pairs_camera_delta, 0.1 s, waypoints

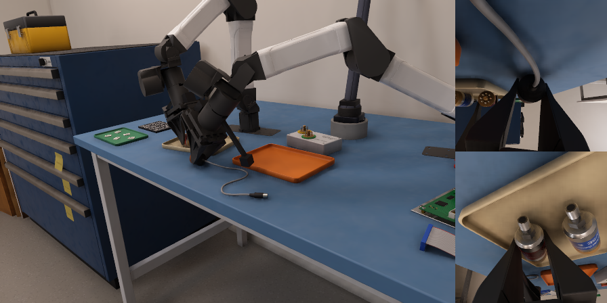R -118 -35 1011, 34 94 -2, 76 -26 60, 31. L -68 18 858, -50 57 65, -72 14 -68, 31. Camera 308, -7 -94 -33

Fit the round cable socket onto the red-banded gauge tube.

R: position x=+8 y=-16 z=-16 rotation rx=+0.2 ry=-0.2 rz=+0.1 grip=-10 | L: position x=+19 y=-8 z=-13 rotation rx=+0.1 ry=+0.0 rz=+0.1 grip=-9
